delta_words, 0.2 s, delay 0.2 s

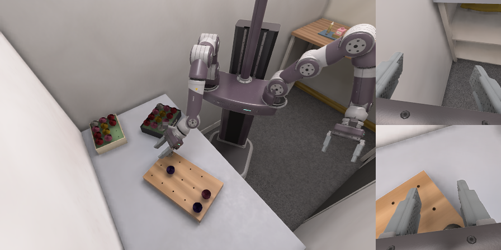R -175 768 483, -74 58 -35, -43 0 90, 52. L 607 729 420, -37 66 -66, -62 35 70, 94. Base. Camera 904, -4 77 64, 100 5 0

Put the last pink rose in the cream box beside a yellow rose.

R right 80 down 2 near 66 ccw 11 L tipaway 0
